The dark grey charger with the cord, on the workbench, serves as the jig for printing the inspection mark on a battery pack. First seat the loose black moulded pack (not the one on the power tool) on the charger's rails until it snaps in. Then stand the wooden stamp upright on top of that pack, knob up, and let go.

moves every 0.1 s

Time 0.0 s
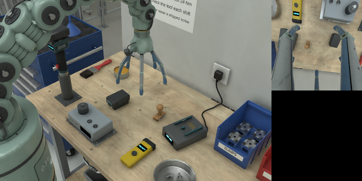C538 R507671493500600500503500600182t500400692i595469692m559581692r441581692l405469692e472567464

hold
R495504503500499500500t500506500i494502500m497495500r503495500l506502500
R489511508500496499500t500512500i489504500m493491500r507491500l511504500
R480520516500488498500t500511500i489503500m493491500r507491500l511503500
R472528523500479496500t500508500i490503500m494491500r506491500l510503500
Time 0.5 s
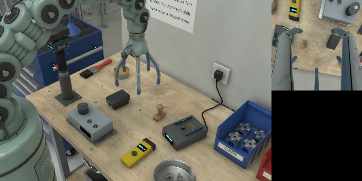C538 R501677498502600500491500600162t500413692i583473692m551570692r449570692l417473692e469569467

R465534528500472494500t500505500i490503500m494491500r506491500l510503500
R461538530499469493500t500505500i490503500m494491500r506491500l510503500
R463537530499469493500t500506500i490503500m494491500r506491500l510503500
R467536526499472494500t500508500i490503500m494492500r506492500l510503500
R474533521499480496500t500508500i496501500m498497500r502497500l504501500
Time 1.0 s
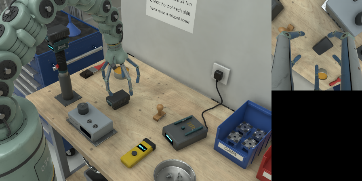C538 R484695512513599501443506582131t500424692i566478692m541556692r459556692l434478692e453578481

R480529516500489498500t500509500i497501500m498498500r502497500l503501500
R488522510501496499500t500501500i494502500m496495500r504495500l506502500
R495515505t500512501i476508499m485479499r515479499l525508499
R498509501t500502500i501500500m500501500r499501500l499500500
R500505500t500501499
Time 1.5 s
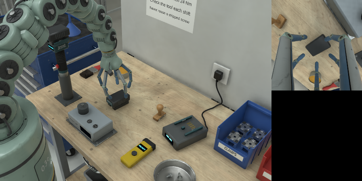C538 R480704516514599502438507578112t500434692i557481692m535549692r465549692l443482692e449586487

hold
hold
R500509499
R500519499
R500524499
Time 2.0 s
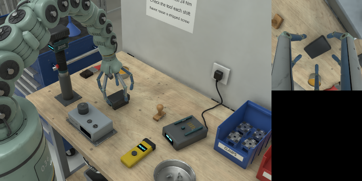C538 R480710516513599502439507579123t500432691i564479692m540555692r460555692l436479692e450590487

R500523501
R500517501
R500512500
R500506499
hold
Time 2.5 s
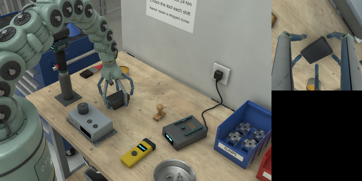C538 R480716516514599502439507579123t500432691i564479692m540555692r460555692l436479692e452596488

R500500500
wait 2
Rt500521500i483506500m489485500r511485500l517506500
Rr510486500
Rt500518500i483506499m490487500r509487500l517506499
Rt500515500i483506498m492489500r508490500l517505498
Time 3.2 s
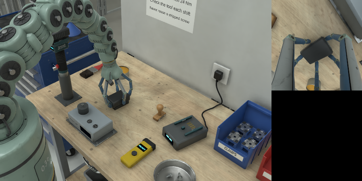C538 R480716516514599502439507579085t500454691i556482692m529540692r470541692l446483692e452596488

Rt500514500m493490500r507490500
Rt500514500i483505499m493490500r507490501
Rt500517498m493490500r507491500
Rt500520497m492490500r507490500
Rt500523495m493490499r508489499
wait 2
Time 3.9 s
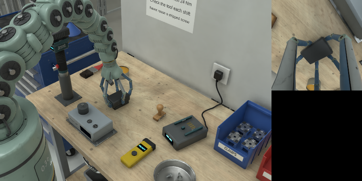C538 R480716516513599502439507579067t500461694i555482692m524532694r476532694l447483692e452596488

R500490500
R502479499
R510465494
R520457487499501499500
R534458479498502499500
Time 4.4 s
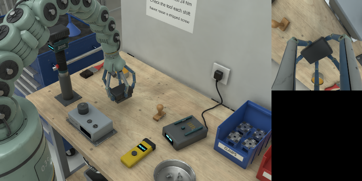C538 R484704513514599502439507579067t500461694i555482692m524533694r476533694l447483692e452586485

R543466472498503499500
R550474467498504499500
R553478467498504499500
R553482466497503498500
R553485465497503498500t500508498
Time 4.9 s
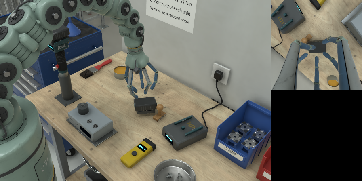C538 R509690497515599498444511582040t500481689i541487691m518525692r483524693l460487690e467578472

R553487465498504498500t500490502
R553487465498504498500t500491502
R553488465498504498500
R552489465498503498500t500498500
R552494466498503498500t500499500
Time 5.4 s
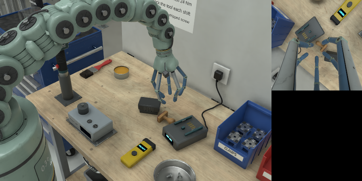C538 R539683476517598493450515585045t500470691i539487691m517523692r484522692l462488690e484581459

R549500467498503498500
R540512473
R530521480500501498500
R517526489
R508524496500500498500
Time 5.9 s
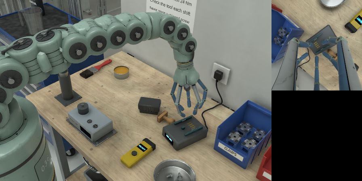C538 R555691465518598491452517586045t500470691i539487691m517523692r484522692l463488690e496595451

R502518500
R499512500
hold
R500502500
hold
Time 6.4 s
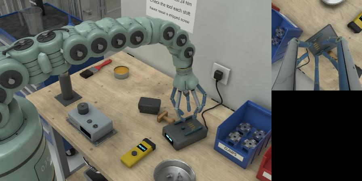C538 R555696465519598491452517586045t500470691i539487691m517523692r484522692l463488690e497598452

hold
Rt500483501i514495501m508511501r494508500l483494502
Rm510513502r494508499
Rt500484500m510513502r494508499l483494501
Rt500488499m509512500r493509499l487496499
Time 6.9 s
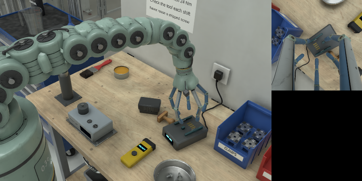C538 R555696465519598491452517586077t500450692i552483692m527538694r477531691l443481692e497598452

Rm508511499
Rt500496500m507510499
Rm507510498
Rm506508498
hold
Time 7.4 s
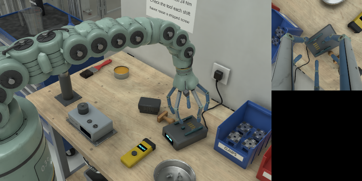C538 R555696465519598491452517586100t500444692i552483692m539554692r473537691l436479691e497598452

hold
R493501505500501501500
R486503510501502502500
R481503513502503502500
R480504512502504502500
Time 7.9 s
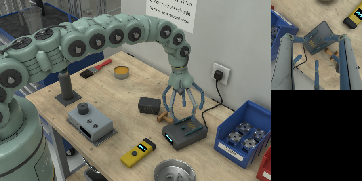C538 R550697469517598492455515588101t500444692i552483692m540555691r473537691l436479691e495597453

R483503509501503502500
R489503506
R495502503
hold
hold
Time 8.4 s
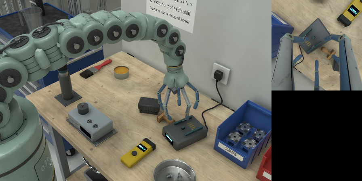C538 R546697472516598492456514589101t500444692i552483692m540555691r473537691l436479691e493595455

R500500500
hold
R496500504
R490500511
R482500521501501501500
R474500531501502501500
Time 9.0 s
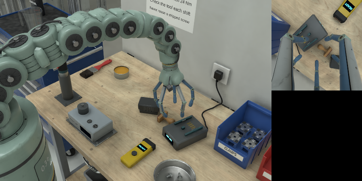C538 R540698477515599493457513589101t500444692i552483692m540555691r473537691l436479691e491594458

R468501539501502501500
R464502544501502501500
R464503543501502502500
R467505538
R473507532500501501500e483507524
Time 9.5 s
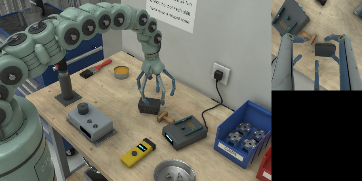C538 R523699498513599493459511591101t500444692i552483692m540555691r473537691l436479691e480594472

R478510525e486509519
R485512517e491510513
R494512507e497510506
R498509502e500507501
Re499502500
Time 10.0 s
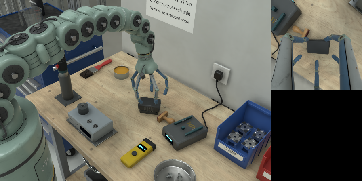C538 R518704504513599493460511591101t500444692i552483692m540555691r473537691l436479691e476599478

hold
hold
R500500501
hold
hold
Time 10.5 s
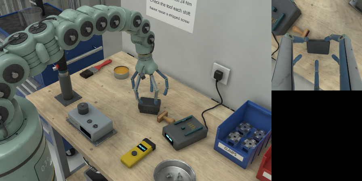C538 R518704504513599493460511591101t500444692i552483692m540555691r473537691l436479691e476599478

R500509499
R500518498
R500523498500501500500
R500521499501501500500
R500516499
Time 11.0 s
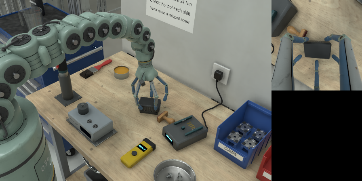C538 R518713504512599494461511591101t500444692i552483692m540555691r473537691l436479691e477605478

R500512499
hold
hold
hold
hold
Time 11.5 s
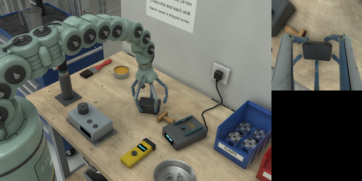C538 R518715504512599494460511591101t500444692i552483692m540555691r473537691l436479691e478607478

Rt500514499i487504499m493490500r507491500l513504500
Rt500518500i486505500m489485500r506492502l517505500
Rt500516500i487504500m490486500r506492501l515505500
Rt500515499i488504500m490486499r506491500l514505500
Rt500519497i487504499m489485498r507490499l515505499
Rt500521496i488504499r507490499
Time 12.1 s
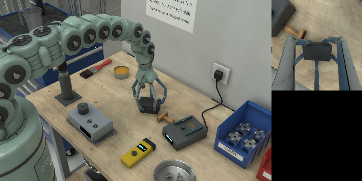C538 R518715504512599494461511591079t500458693i541487693m534547692r478530694l447483692e478607478

Rt500523495i489504499
Rt500523495i490504499m489486499
Ri491504499r508489498l514505499
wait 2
R499490501
R500477500499499500500
R504458497499494499500t500507498i494502499
